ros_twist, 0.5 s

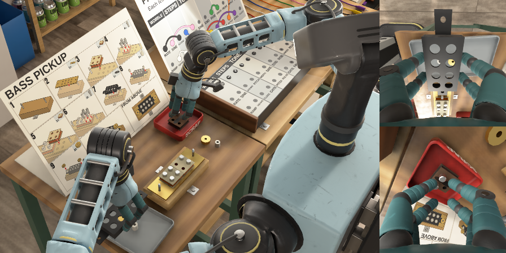R 514 -170 53, 20 16 -97, -62 79 0, 16, tips 18 -16 131, 19 16 131, -19 16 131, -19 -16 131. L 393 191 100, 0 0 -100, 100 1 0, 48, tips 19 32 130, 19 -32 131, -19 -32 131, -19 32 131. Base. Camera -73 584 1016, 40 -55 -73, -80 -60 1

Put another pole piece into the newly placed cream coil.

right_twist: {linear: {x: -0.001, y: 0.001, z: -0.017}, angular: {x: 0.00, y: 0.00, z: 0.00}}
right_gripper: {position: 0.014}
right_thumb: {thumb_x: 0.000, thumb_y: 0.004, thumb_z: 0.001}
right_index: {index_x: 0.000, index_y: -0.004, index_z: 0.001}
right_middle: {middle_x: 0.000, middle_y: -0.003, middle_z: -0.001}
right_ring: {ring_x: 0.000, ring_y: 0.004, ring_z: 0.000}
left_twist: {linear: {x: 0.000, y: 0.000, z: 0.000}, angular: {x: 0.00, y: 0.00, z: 0.00}}
left_gripper: {position: 0.033}
left_thumb: {thumb_x: 0.000, thumb_y: 0.000, thumb_z: 0.000}
left_index: {index_x: 0.000, index_y: 0.000, index_z: 0.000}
left_middle: {middle_x: 0.000, middle_y: 0.000, middle_z: 0.000}
left_ring: {ring_x: 0.000, ring_y: 0.000, ring_z: 0.000}
cmd_vel: {linear: {x: 0.000, y: 0.000}, angular: {z: 0.000}}
